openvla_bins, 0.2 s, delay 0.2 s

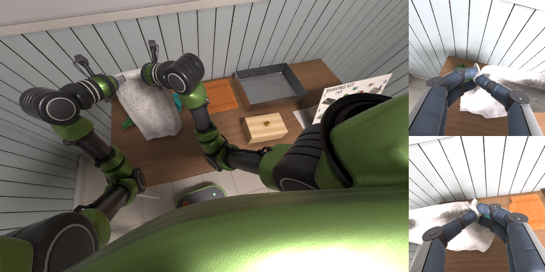R -171 -237 536, -25 -45 85, 96 -21 17, 0, tips 0 -9 142, 12 8 145, -12 8 144. L -322 -192 515, -25 -46 85, 93 -35 9, 0, tips 0 7 142, 12 -8 145, -12 -8 145. Base. Camera 835, 0 -43 -90

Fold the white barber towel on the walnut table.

128 128 128 128 128 128 0 128 128 128 128 128 128 128 128 128 128 128 128 128 128 128 0 128 128 128 128 128 128 128 128 128 128 128 128
